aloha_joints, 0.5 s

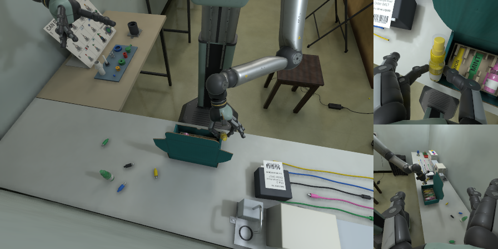R joints -30 76 47 108 -58 51 130, 465 -352 504, 33 89 -30, 94 -27 22, 126, tips 0 -76 145, 23 103 129, 0 74 147, -23 103 129. L joints 26 19 -59 98 31 -97 128, 544 116 121, 37 27 -89, 27 -95 -18, 23, tips 0 22 144, 23 -78 145, 0 -19 146, -23 -86 142. Torso joints 886. Base. Camera 939 74 837, -49 -15 -86, -22 97 -4
[0.446, 0.332, -1.035, 1.708, 0.548, -1.701, 2.226, 0.18, 0.000, 0.022, 0.144, 0.023, -0.078, 0.145, 0.000, -0.019, 0.146, -0.023, -0.086, 0.142, -0.524, 1.327, 0.821, 1.877, -1.021, 0.898, 2.265, 1.00, 0.000, -0.076, 0.145, 0.023, 0.103, 0.129, 0.000, 0.074, 0.147, -0.023, 0.103, 0.129, 0.886, 0.000, 0.000, 0.000]

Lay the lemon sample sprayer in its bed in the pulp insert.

[0.445, 0.048, -0.791, 1.434, 0.443, -1.768, 1.962, 0.07, 0.000, 0.010, 0.140, 0.023, -0.078, 0.145, 0.000, -0.002, 0.139, -0.023, -0.086, 0.142, -0.522, 1.325, 0.822, 1.883, -1.020, 0.894, 2.269, 1.00, 0.000, -0.075, 0.145, 0.023, 0.103, 0.129, 0.000, 0.074, 0.147, -0.023, 0.103, 0.129, 0.886, 0.000, 0.000, 0.000]
